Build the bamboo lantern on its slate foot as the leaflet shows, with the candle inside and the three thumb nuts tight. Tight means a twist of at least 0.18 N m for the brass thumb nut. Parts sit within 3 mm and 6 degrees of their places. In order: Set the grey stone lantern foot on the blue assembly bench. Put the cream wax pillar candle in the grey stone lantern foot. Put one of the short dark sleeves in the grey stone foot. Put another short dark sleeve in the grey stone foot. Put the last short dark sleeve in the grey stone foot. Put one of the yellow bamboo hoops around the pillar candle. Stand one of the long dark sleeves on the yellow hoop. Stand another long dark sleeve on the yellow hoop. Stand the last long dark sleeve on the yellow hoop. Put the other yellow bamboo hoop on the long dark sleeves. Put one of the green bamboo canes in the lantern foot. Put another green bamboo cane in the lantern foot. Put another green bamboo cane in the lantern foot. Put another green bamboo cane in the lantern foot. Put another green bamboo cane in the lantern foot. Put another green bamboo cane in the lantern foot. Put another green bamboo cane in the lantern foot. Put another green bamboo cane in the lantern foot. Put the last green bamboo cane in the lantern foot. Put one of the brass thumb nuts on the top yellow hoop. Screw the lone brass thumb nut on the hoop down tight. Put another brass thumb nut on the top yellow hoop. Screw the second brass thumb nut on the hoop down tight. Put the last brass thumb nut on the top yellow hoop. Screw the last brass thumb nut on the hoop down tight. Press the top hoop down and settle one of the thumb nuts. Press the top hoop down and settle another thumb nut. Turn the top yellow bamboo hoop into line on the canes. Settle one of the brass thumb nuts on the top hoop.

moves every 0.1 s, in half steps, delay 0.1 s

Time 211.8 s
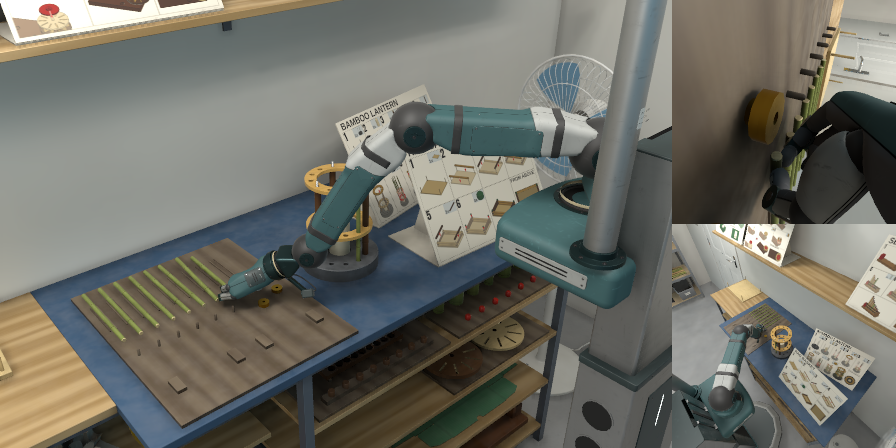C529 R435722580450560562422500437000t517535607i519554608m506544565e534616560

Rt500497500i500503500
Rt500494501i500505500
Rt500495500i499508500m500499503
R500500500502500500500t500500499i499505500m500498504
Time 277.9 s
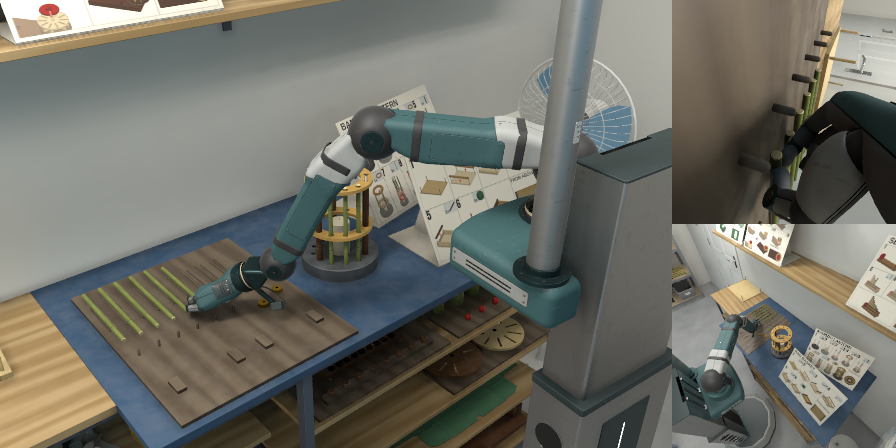C529 R420722569451560563421500439000t517536607i519554608m507544568e514613548

R508500492t502508496m500500497
Rt501506497i501494497
Rt500502499i500498499m500500501
Rt499499500i499501500
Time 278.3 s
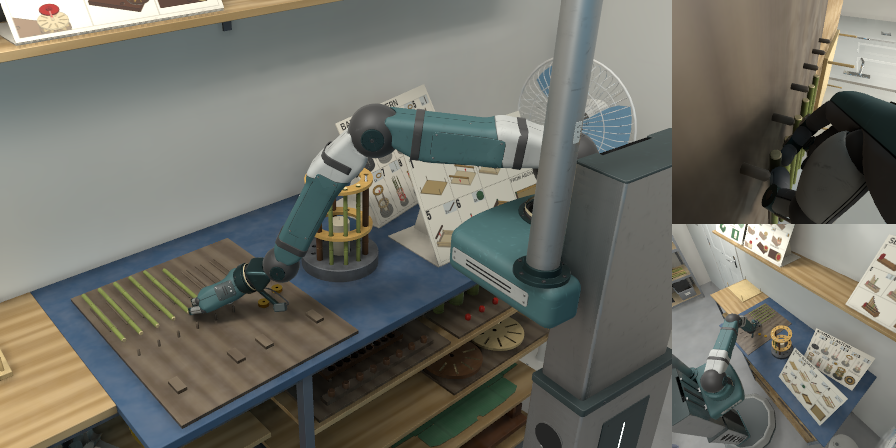C529 R421721568451560563421500438000t517535607i519554608m507544564e515612547

Rt500496500i500503500
Rt500494501i499506500
Rt500495500i499506500m500500501
Rt500499500m500500504
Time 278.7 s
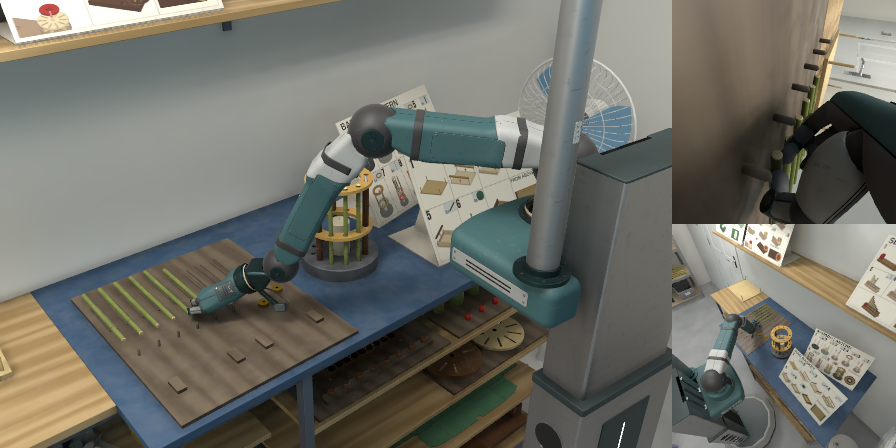C529 R421722568451560563421500439005t517531607i518559608m507544566e515612547

Rt501502500m500500506
Rm500500506
R498502500m500499503
R496506500i500500499m500500502
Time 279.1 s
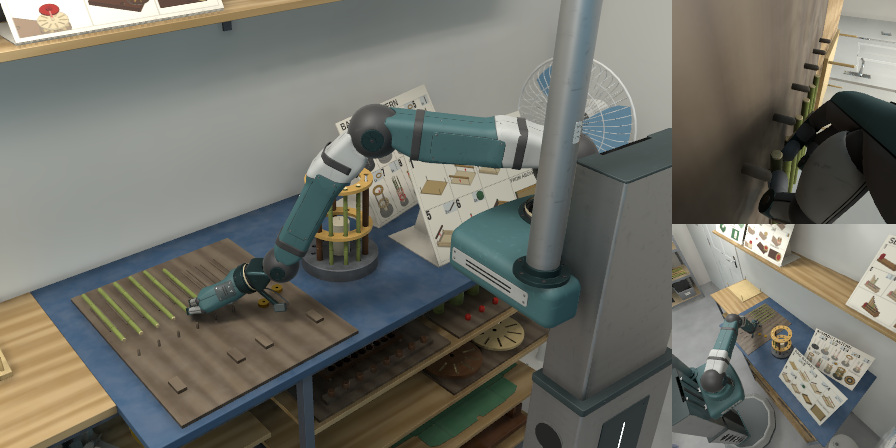C529 R421722568451560563421500439005t518532607i518562609m507543572e515612547

R496506500
hold
R500502500
Rt500504499i500495500m500500501
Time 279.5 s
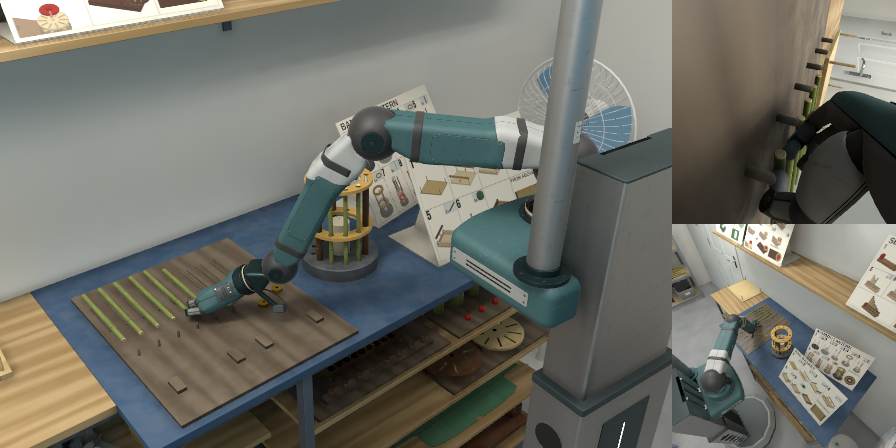C529 R420722568451560563421500438005t517532607i518562608m507543573e514613547

Rt500504500
R500502500
Rt501501500i501495500
Rt500497500i500497500
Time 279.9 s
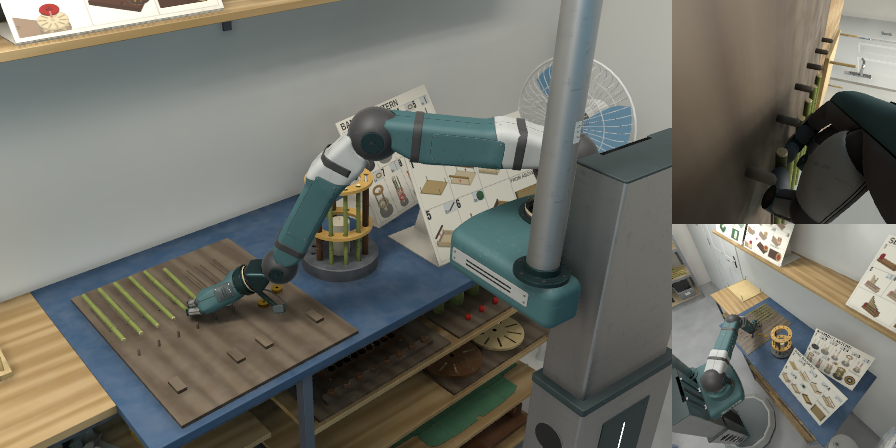C529 R420722568451560563421500438000t517536607i518558608m507543574e514613547

Rt501503497i501495497m500500499
Rt501511493i502490493m500500497
Rt502516490i503486490
Rt502515492m500500497
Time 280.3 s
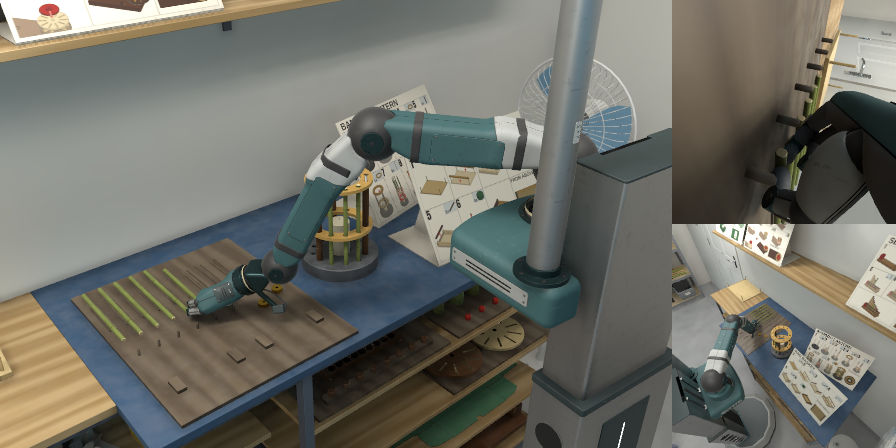C529 R420723568451560563421500438000t517535605i519556607m507543572e514614547

Rt502516491i503485490m500500497
Rm500500497
Rm500500497
Rm500500497
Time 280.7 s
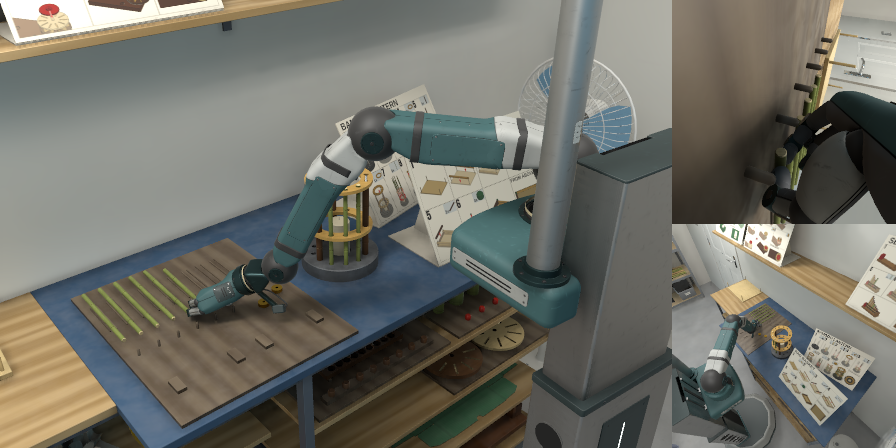C529 R420722568451560563421500439000t517536606i519556608m507543569e514613547

hold
Rm500500497
hold
R500494498498500496500
R498484496494502494500m500501498
R494470494490504492500t502514492i502486491
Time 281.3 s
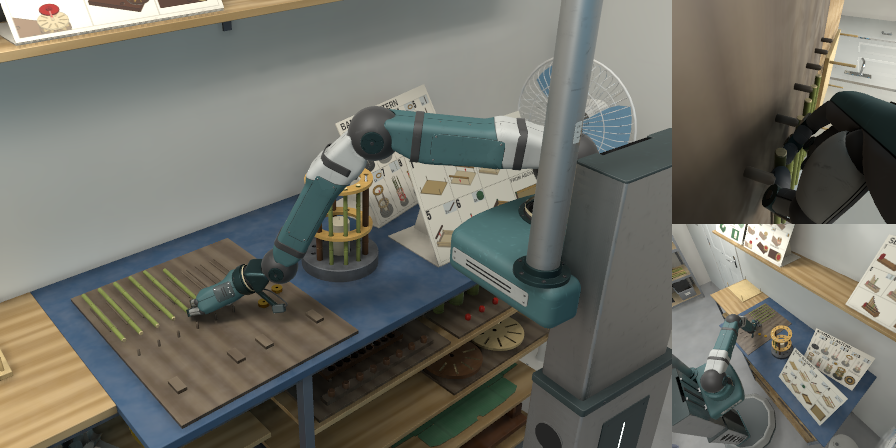C529 R420722568452561563421500439000t517536606i519556608m507543565e514613547

R492466492486506491500t502510495i502489494m500501498
R488458491481510489500t501507497i500493496m500501498
R485454489479512487500m500501499
R483448485475514483500i497492495
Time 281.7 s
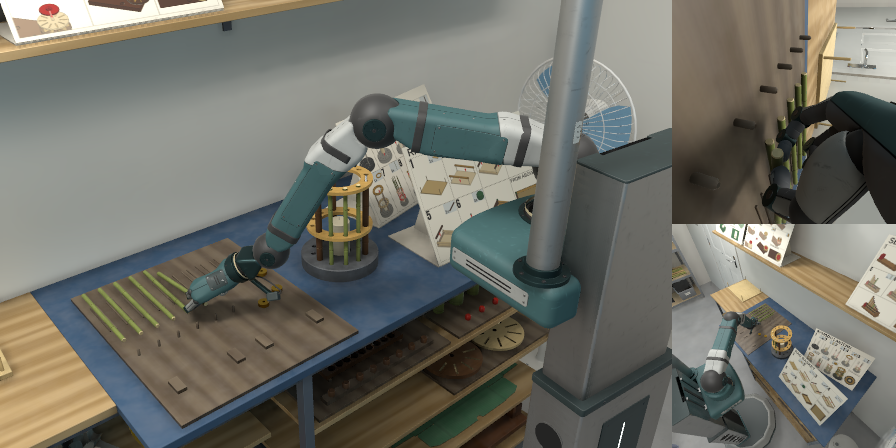C529 R419716566459570558418499443000t517536606i524555608m507545562e515606547

R481444481473516483500i501493496
R479442479473518485500t502508496m500500501
R481446479473520485500t502507496
R483450477471522487500
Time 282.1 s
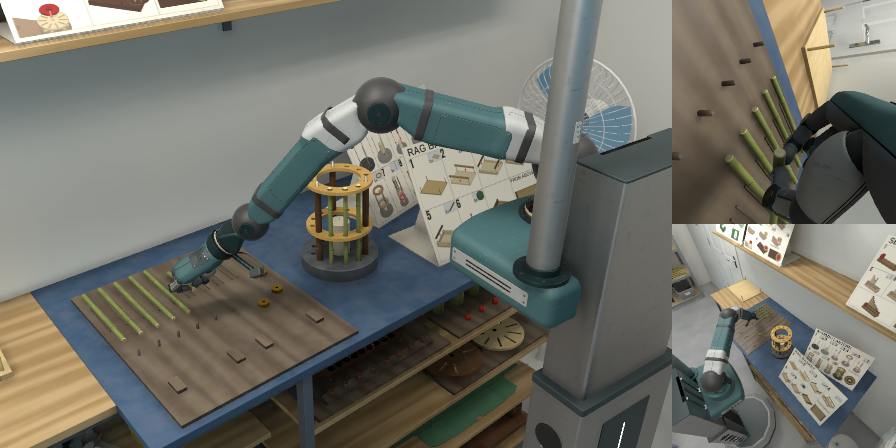C529 R415705562474584548412499452000t517536606i519555608m507545562e517599545

R483452477471524489500
R487456479473526489500
R489458482474526491500
R493460486476526493500
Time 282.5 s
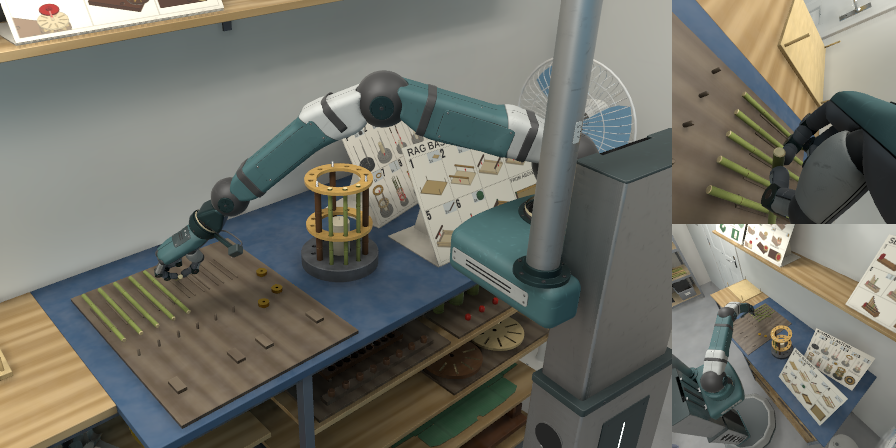C529 R413695556489594533405500469000t518536606i519555608m507545563e518596544

R500462490476528495500
R506464494476528497500
R512466497478530499500
R518466503478530499500
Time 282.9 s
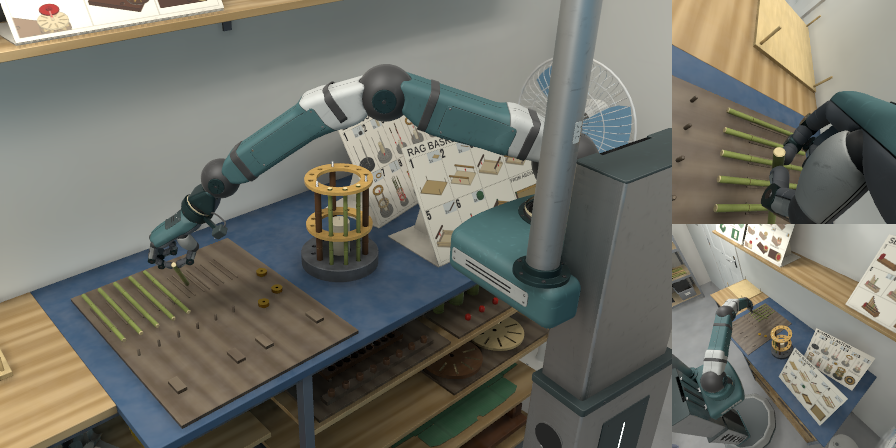C529 R413687553498599517401500489000t518536606i519555608m507545563e519592543

R522466507478530499500
R524464509478530501500
R526462509480530503500
R526456509480530505500
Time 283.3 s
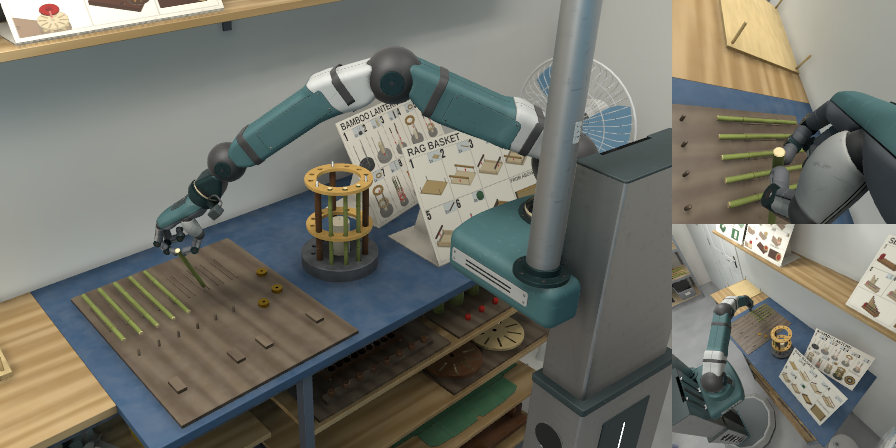C529 R417680554500600501401499512000t518536606i519555608m507545563e523584544

R528450509480530505500
R528448509480528505500
R526450509482526507500t501508496
R522458507484524507500t501507496
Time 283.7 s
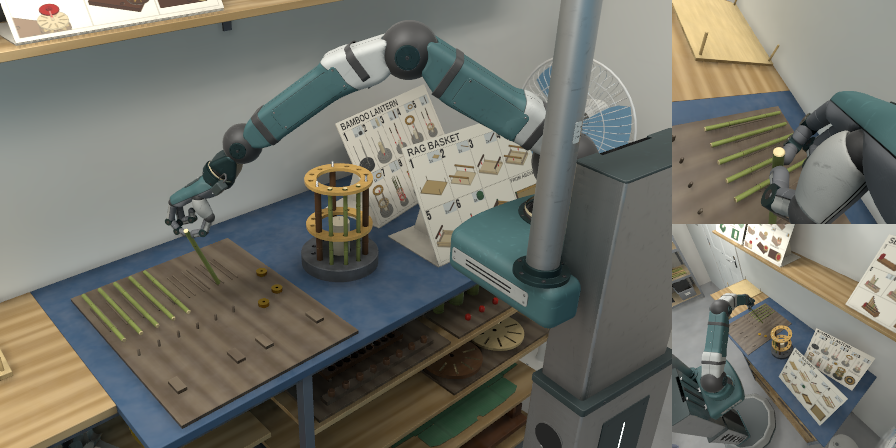C529 R423670555494599487406499533000t518536606i519555608m507545563e529574545

R520464505486520505500
R516470505488516503500
R512476503492512502500
R508484504494508502500
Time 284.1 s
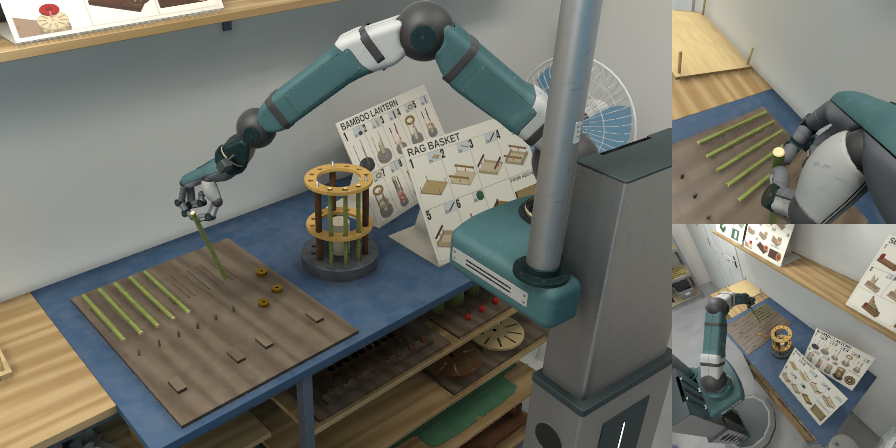C529 R427662556487597477412499547000t518536606i519555608m507545563e535567545

R506490502496506500500
hold
hold
hold
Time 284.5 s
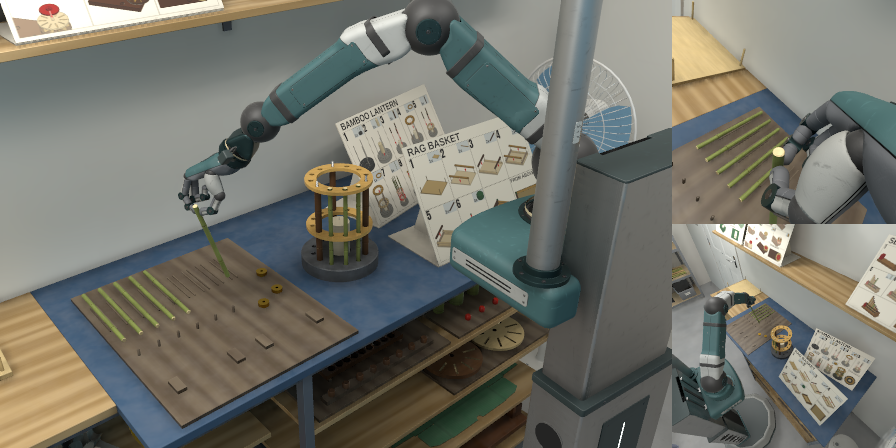C529 R428659556485596475414500551000t518536606i519555608m507545563e537565545

R500494500
R500486500
R502478502
R502472502
R502462502
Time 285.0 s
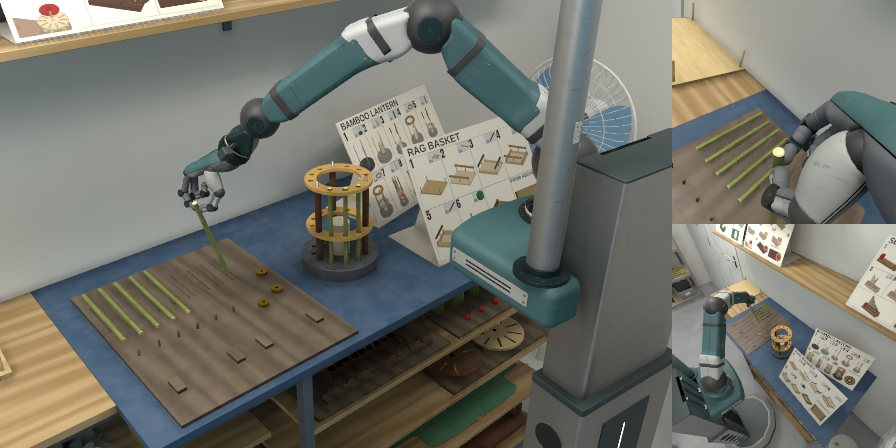C529 R428657556485596475414500551000t518536606i519555608m507545563e538564545

R504456504500502502500
R510450508
R514446509498504500500
R519446513498506500500
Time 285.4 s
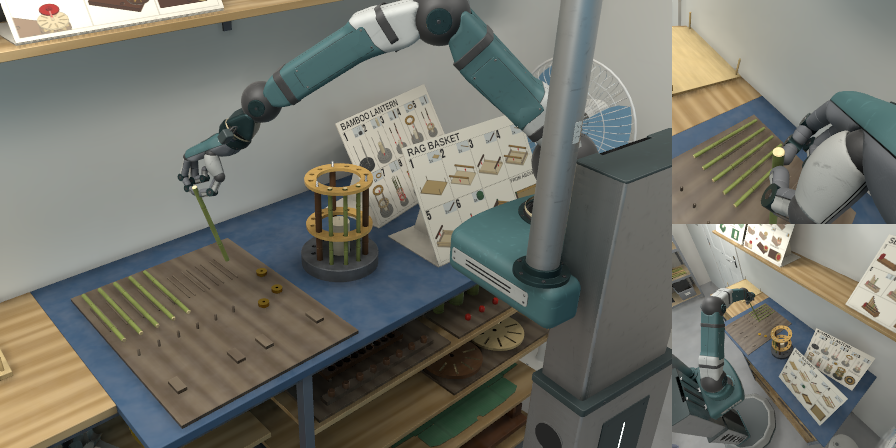C529 R429648557484596475415499552000t518536606i519555608m507545563e542560545

R523448517498506500500
R529452521498508502500
R533456526498508502500
R537462528498510502500
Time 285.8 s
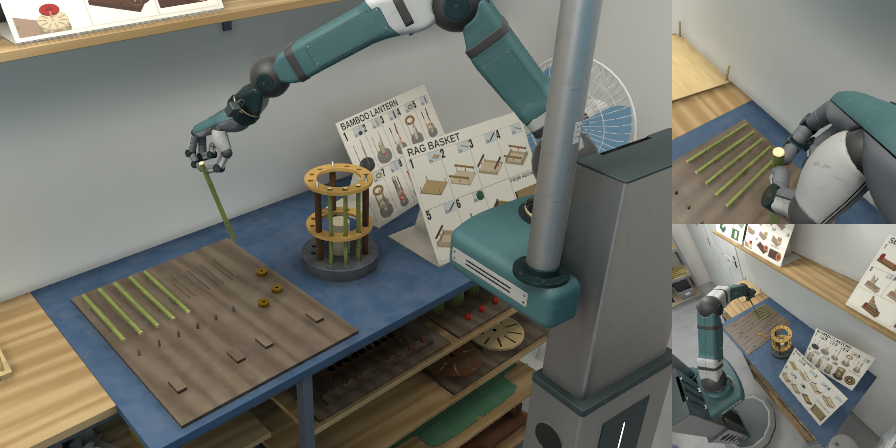C529 R433637560482595474417500556000t518536606i519555608m507545563e549554545

R539466530496510502500
R542472532496512502500
R546478534496512502500
R548482536496512502500
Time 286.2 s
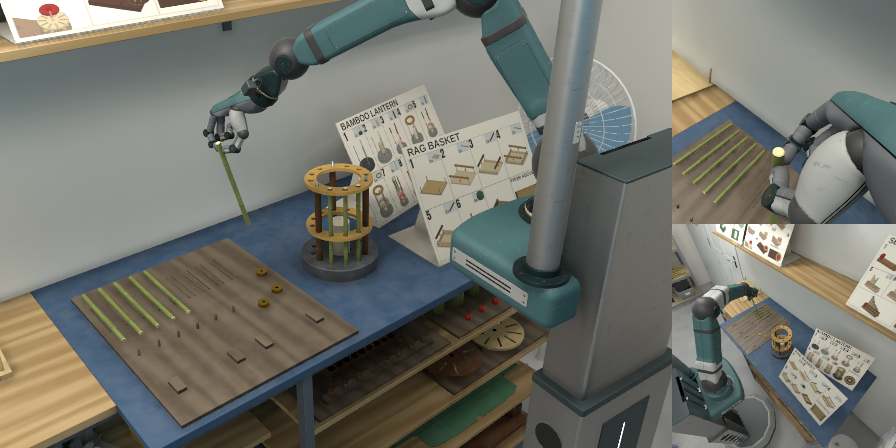C529 R441630566478594474422499562000t518536606i519555608m507545563e557549545

R548484536496514502500
R546484536496514502500
R546484538498514502500
R546484536498514502500
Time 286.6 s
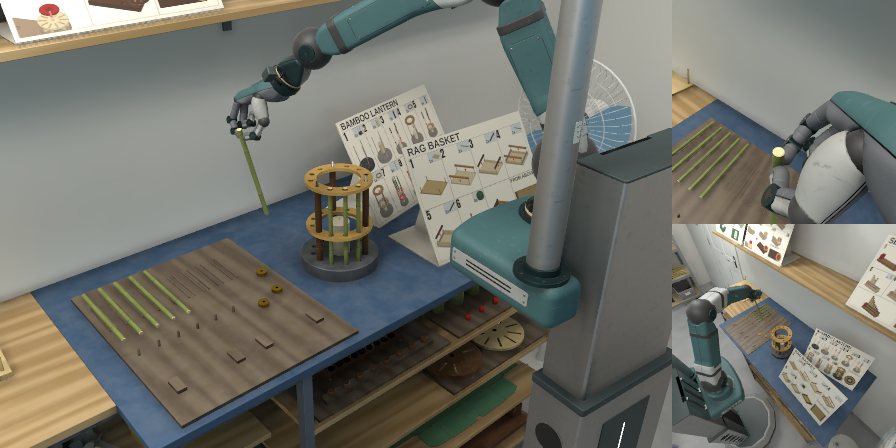C529 R451626574473593473428499570000t518536606i519555608m507545563e566545545

R548484536496514502500
R548484536496514502500
R548484538498514504500
R548484538498514504500
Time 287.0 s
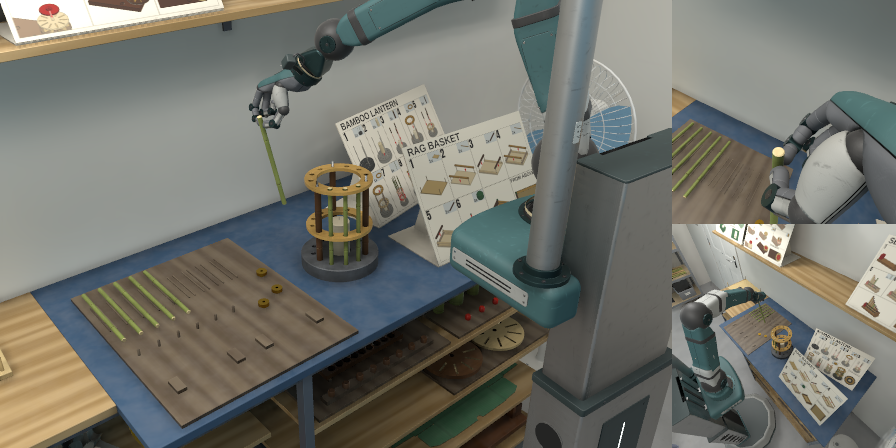C529 R461623581468591474436500577000t518536606i519555608m507545563e574542544

R548484536496516502500
R548484536496516502500
R548484536498516504500
R548484536498516504500
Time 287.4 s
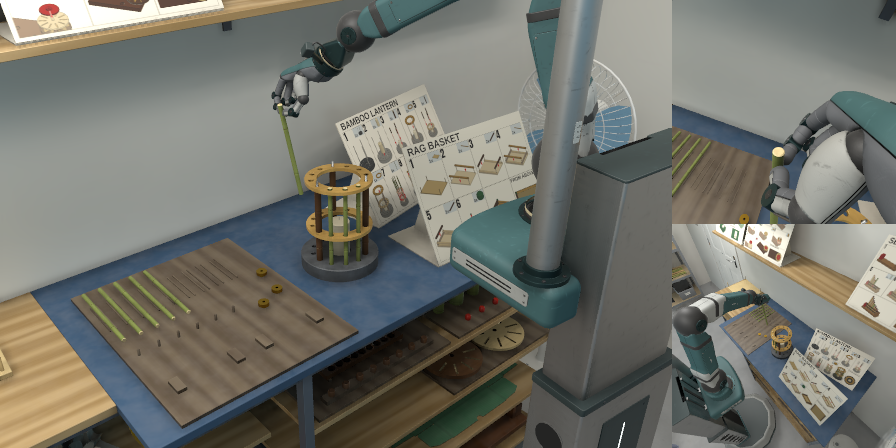C529 R470619588463590476445500584000t518536606i519555608m507545563e582540543

R548484538498516502500
R548484538498516502500
R548486538498516502500
R548484536498516504500
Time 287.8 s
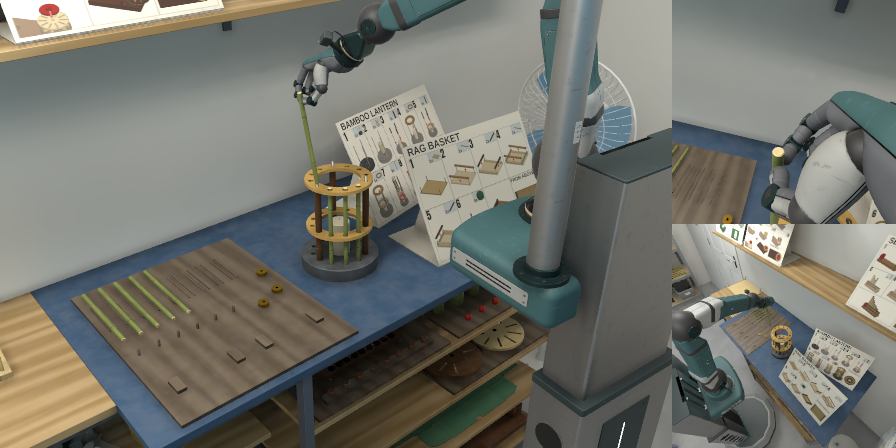C529 R480616596458588479455500589000t518536606i519555608m507545563e588538541

R548484536498518504500
R548484536498518504500
R548486536498516504500
R548484536498516504500
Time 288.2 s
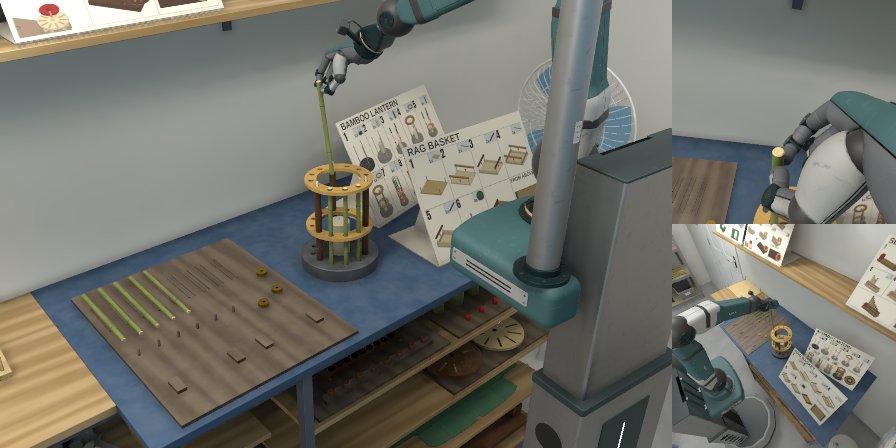C529 R489612603452586482466500594000t518536606i519555608m507545563e594538538

R550484536498518504500
R550486538498518504500
R548484536498518504500
R546486534498516504500t501509496i501492495
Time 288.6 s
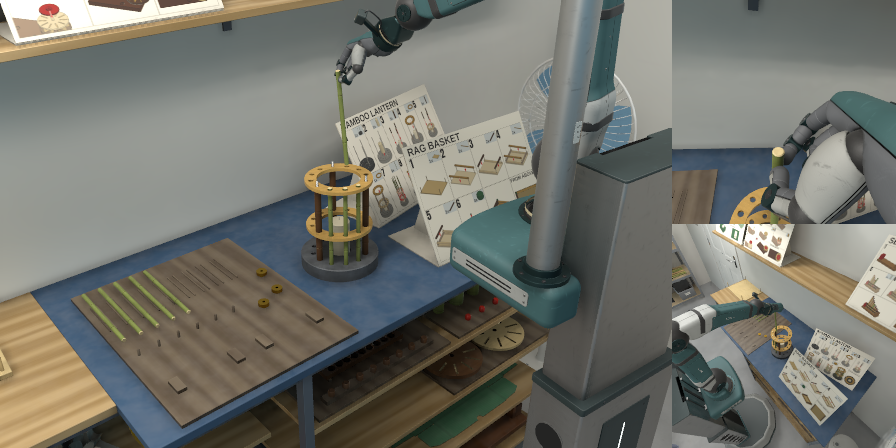C529 R499609610447584488478501598000t518536606i519555608m507545563e599538534

R546490534498516504500t501507497i501493496
R539498530498514502500
R533504524498512502500t501507496
R527510521500510502500
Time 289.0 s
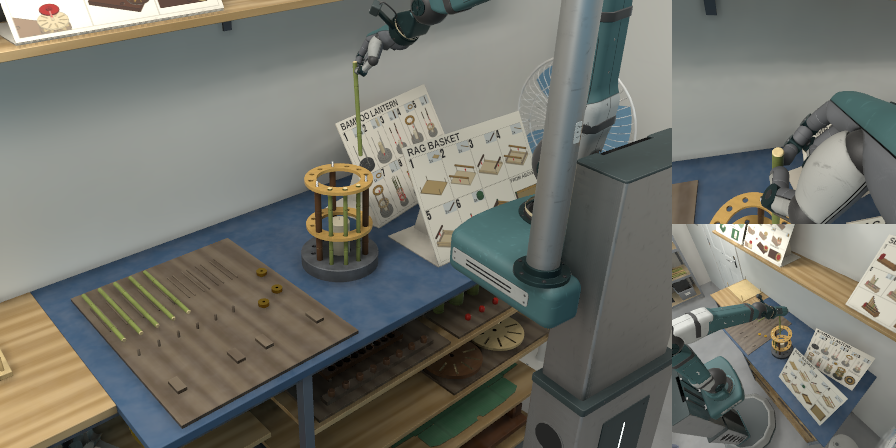C529 R508607617444582493490502599000t518536606i519555608m507545563e601538532

R523518517500508502500
R519526513500506502500
R512530509500504500500
R508530506500502500500
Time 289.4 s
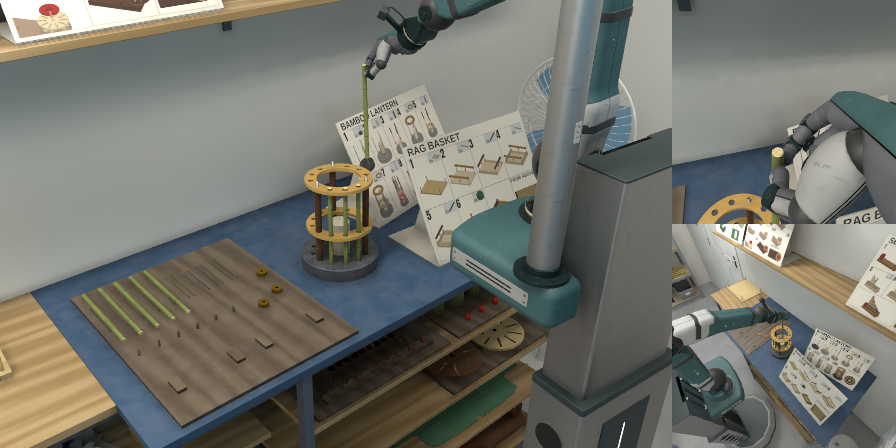C529 R512611621442581496496502600000t518536606i519555608m507545563e601538532

R504526504500502500500
R502518502
R502512500
hold
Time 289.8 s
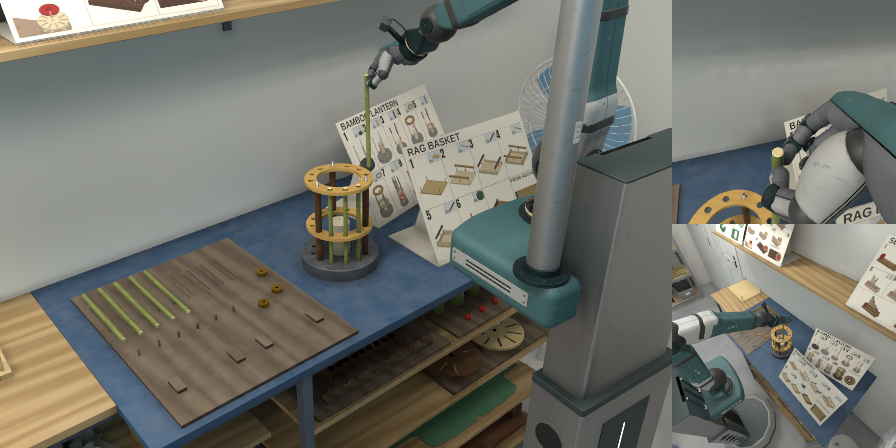C529 R513616621442581496497503600000t518536606i519555608m507545563e599538533

R500502500
hold
hold
hold
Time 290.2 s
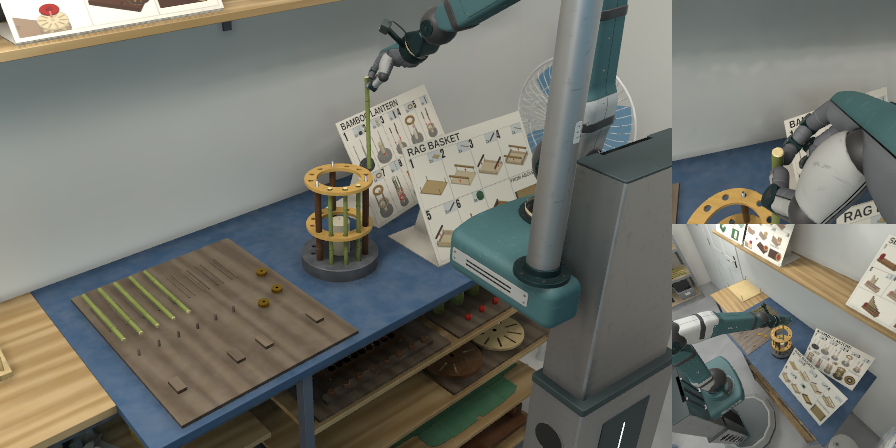C529 R513617621442581496497503600000t518536606i519555608m507545563e599538534

R500500500502502502500
R500502502502502504500
R500504502502502504500
R500508500500502504500
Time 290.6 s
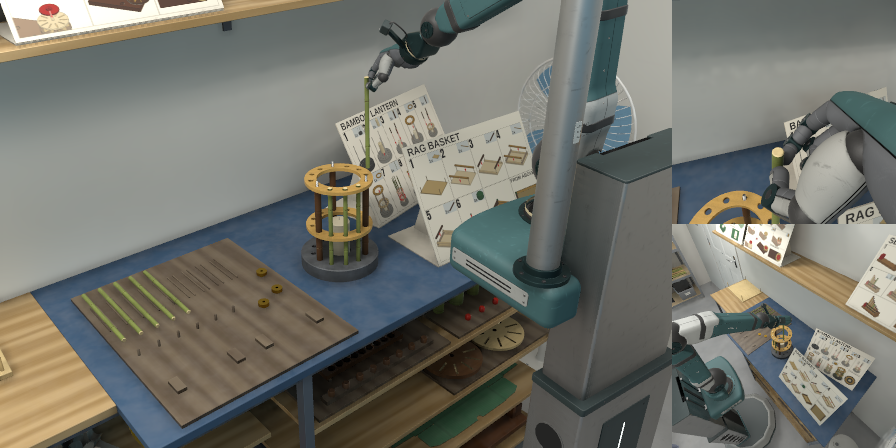C529 R513617622440580498498502600000t518536606i519555608m507545563e599538534

R502508500
R502506500
hold
hold
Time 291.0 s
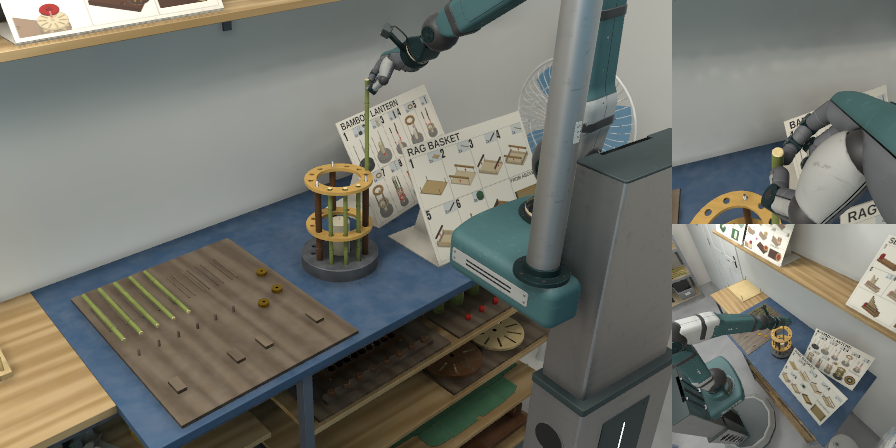C529 R513618622439579498499501600000t518536606i519555608m507545563e599538534

hold
R500504500
R498508502
R498512502
R500512500
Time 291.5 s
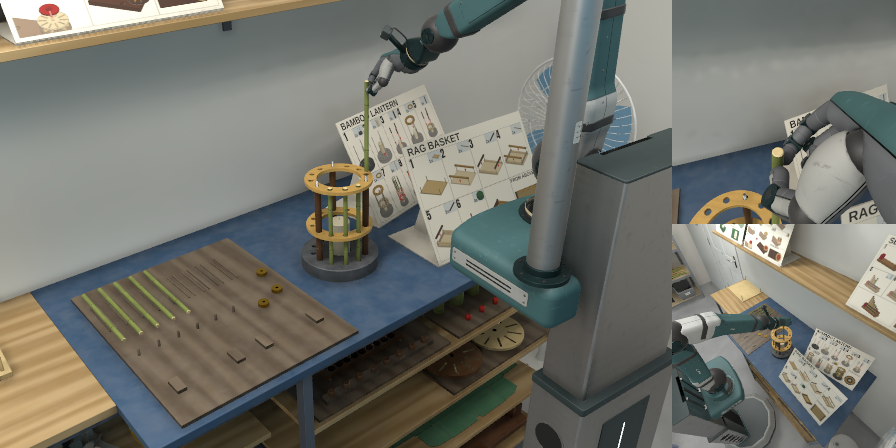C529 R513619622439579498499501600000t518536606i519555608m507545563e598538534

R502510500
R500510500
R500510500
R500508500
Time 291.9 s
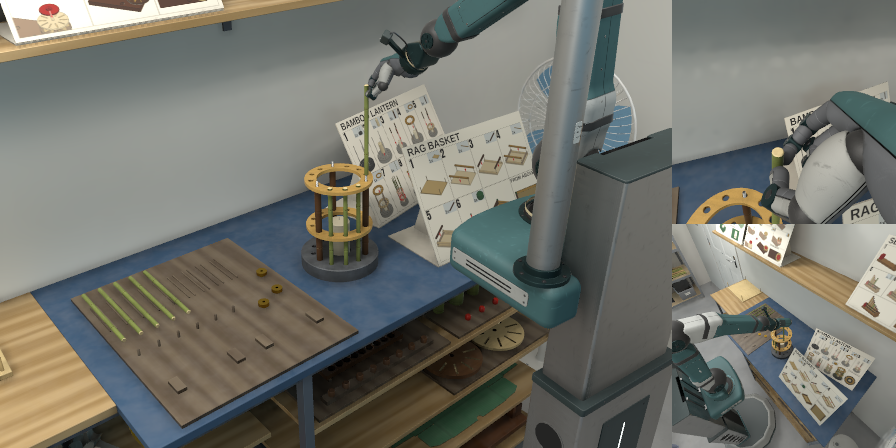C529 R513622622439579498499501600000t518536606i519555608m507545563e597538536

hold
hold
hold
R500502500
R500506500
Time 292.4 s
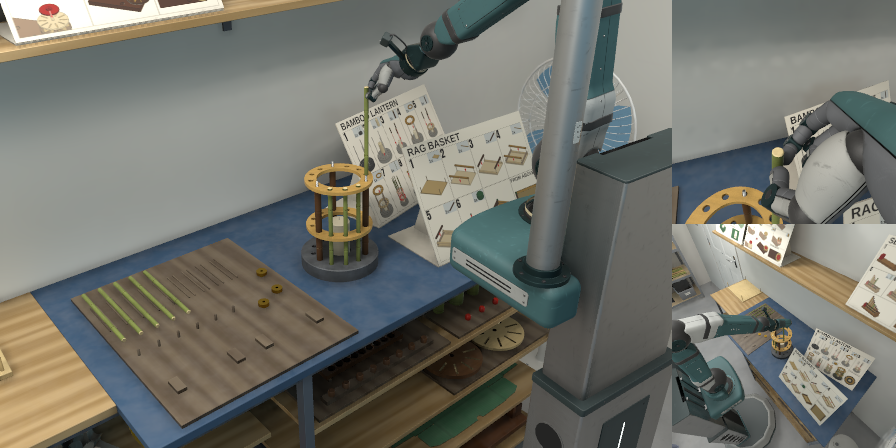C529 R513623622439579498499501600000t518536606i519555608m507545563e597538536

R500506500
R500506500
hold
hold
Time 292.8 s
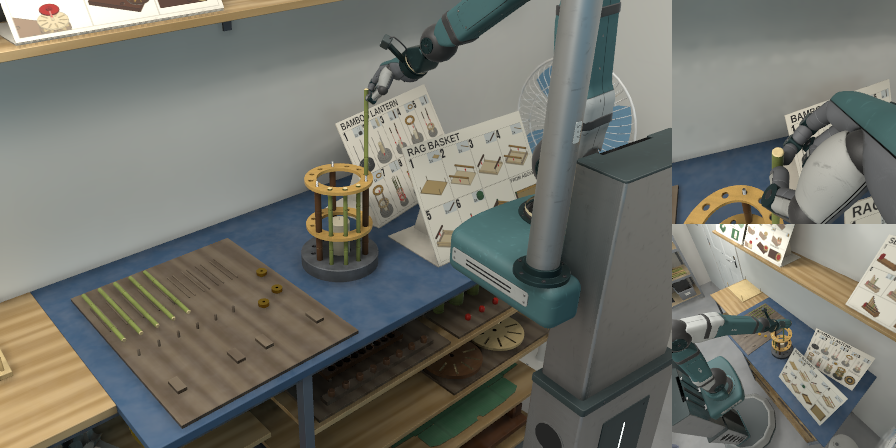C529 R513624622439579498499501600000t518536606i519555608m507545563e597538536

hold
R502506502
R502512502
R500520500
R500526500
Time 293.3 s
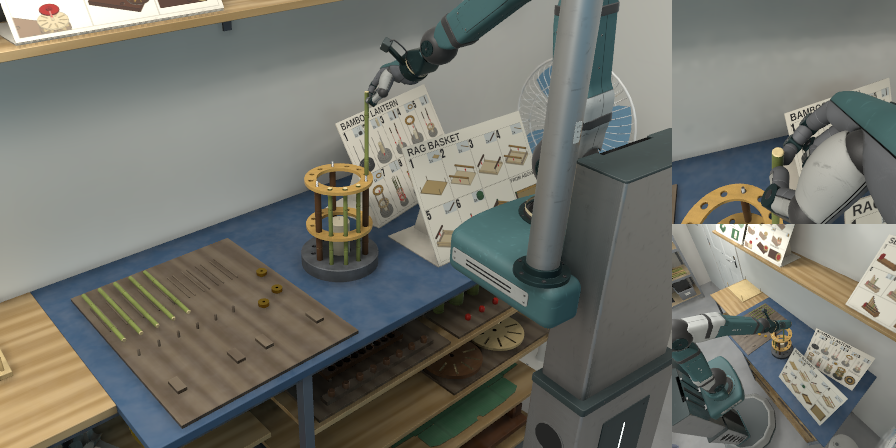C529 R513626622439579498499501600000t518536606i519555608m507545563e596538537

R500534500
R502540500
R502546500
R502550500
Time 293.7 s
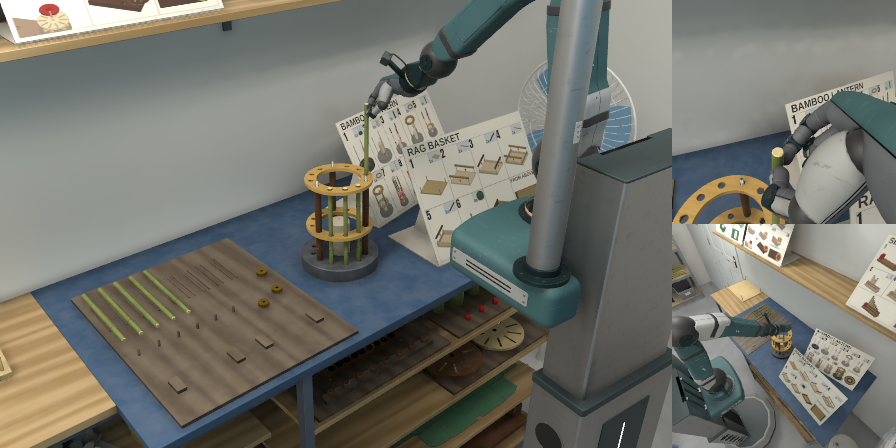C529 R513633622439579498499501600000t518536606i519555608m507545563e593538541

R502548502
R500540502500500502500
R502532500
R502526500
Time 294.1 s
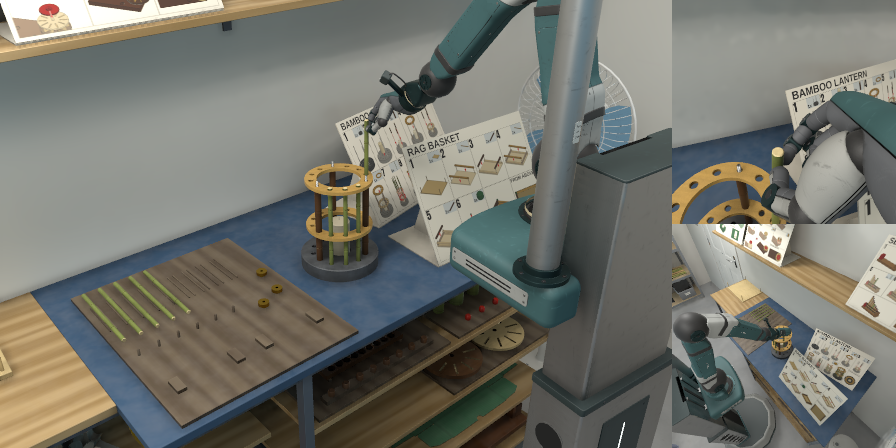C529 R513643622439579498499501600000t518536606i519555608m507545563e588539547

R502518500500500500500
R500512502
hold
hold
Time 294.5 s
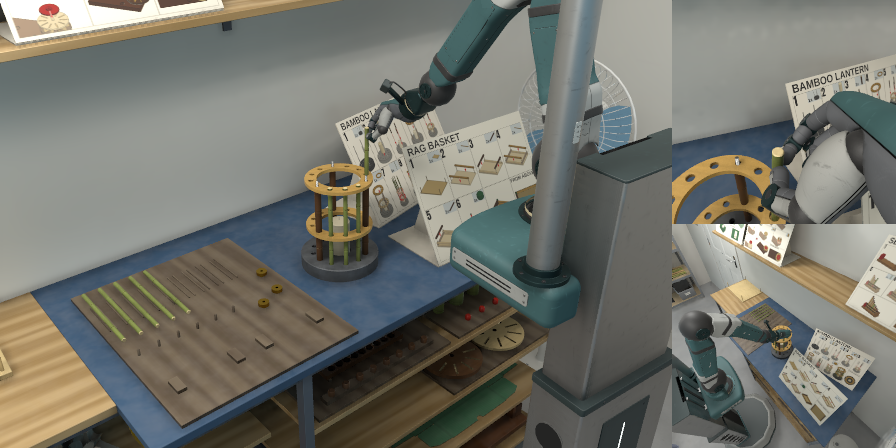C529 R513646622439579498499501600000t518536606i519555608m507545563e586540550

hold
R502500500
R502504500
R500508498
R500510498
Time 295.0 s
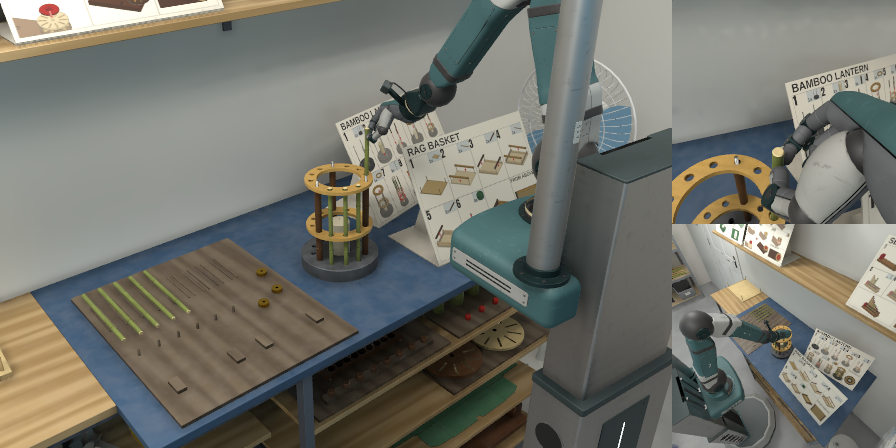C529 R513647622439579499499501600000t518536606i519555608m507545563e585540550

R500510498
R500512500
R500512500
R500512500
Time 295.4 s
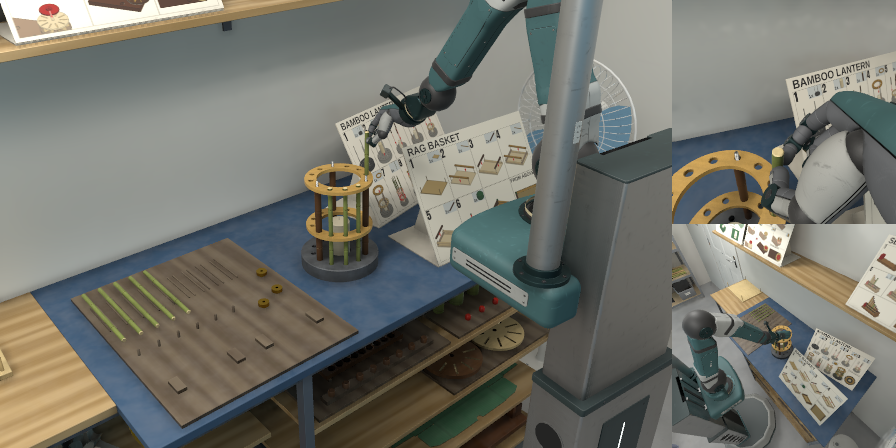C529 R513649622439579498499501600000t518536606i519555608m507545563e584540551

R502510498
R502510498
R500512500
R500512502
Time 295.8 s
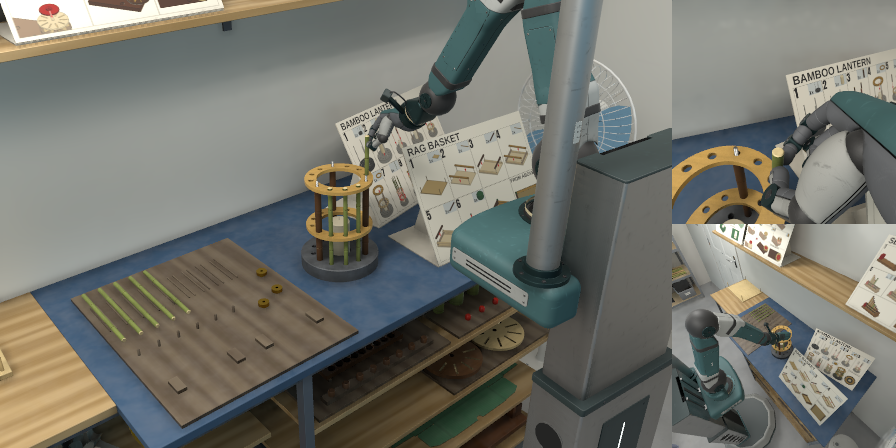C529 R514651621439579498499501600000t518536606i519555608m507545563e583541553

R500510500
R500510500
R500512500
R500512500
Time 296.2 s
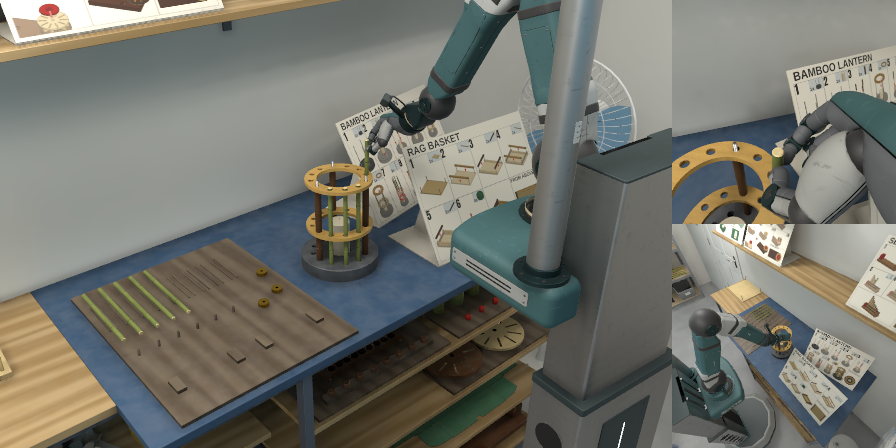C529 R513654622439579498499501600000t518536606i519555608m507545563e581542555

R500510500
R500510500
R500510500
R500512500
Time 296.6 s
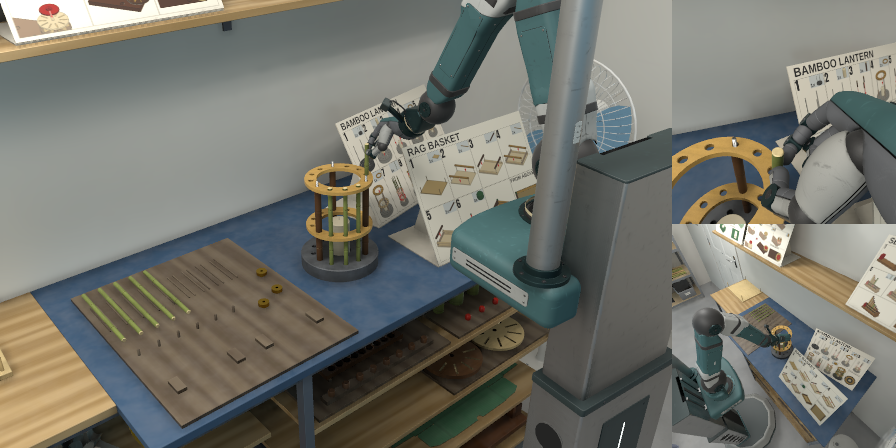C529 R513656622439579498499501600000t518536606i519555608m507545563e580543557

R500512500
R500510500
R500510500
R500512500
